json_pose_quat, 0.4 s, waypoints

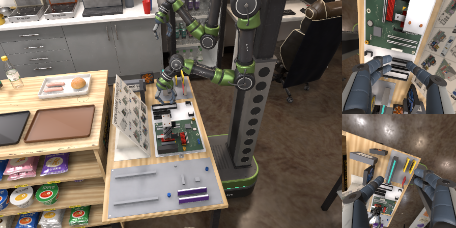R 392 -317 345, 0 0 -100, -91 -41 0, 65, tips 0 -42 145, 12 40 146, -12 40 146. L 424 160 181, -3 2 -100, 99 13 -3, 31, tips 0 24 145, 12 -23 146, -12 -23 146. Base. Camera 493 1291 1068, -6 -75 -65, -99 11 -4
{"right": {"position": [0.392, -0.317, 0.345], "rotation": [0.000, -0.839, 0.544, 0.000], "gripper": 0.065, "thumb": [0.000, -0.042, 0.145], "index": [0.012, 0.040, 0.146], "middle": [-0.012, 0.040, 0.146]}, "left": {"position": [0.424, 0.160, 0.181], "rotation": [0.018, -0.659, -0.751, 0.004], "gripper": 0.031, "thumb": [0.000, 0.024, 0.145], "index": [0.012, -0.023, 0.146], "middle": [-0.012, -0.023, 0.146]}, "base": [0.000, 0.000, 0.000]}

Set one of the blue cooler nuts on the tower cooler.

{"right": {"position": [0.391, -0.316, 0.345], "rotation": [-0.002, -0.839, 0.544, 0.000], "index": [0.012, 0.041, 0.147], "middle": [-0.012, 0.041, 0.147]}, "left": {"position": [0.382, 0.258, 0.177], "rotation": [0.046, -0.524, -0.850, 0.004], "gripper": 0.010, "thumb": [0.000, 0.016, 0.143], "index": [0.012, -0.017, 0.145], "middle": [-0.012, -0.016, 0.145]}, "base": [0.000, 0.001, 0.000]}
